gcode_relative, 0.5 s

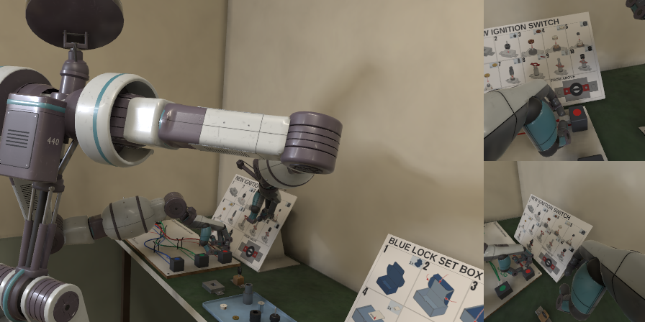R 483 -390 1006, -3 32 -95, 99 -13 -8, 9, tips 24 37 133, 26 79 135, 9 54 93. L 579 -216 829, -7 -41 -91, -91 40 -11, 0, tips 23 -44 133, 27 -72 135, 9 -55 79. Base. Camera -975 -980 1481, 90 41 -17, 42 -91 6

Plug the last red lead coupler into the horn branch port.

T2 G91 G1 X-1.7 Y-2.1 Z0.7 A1.4 B-2.7 C1.3 S0.0
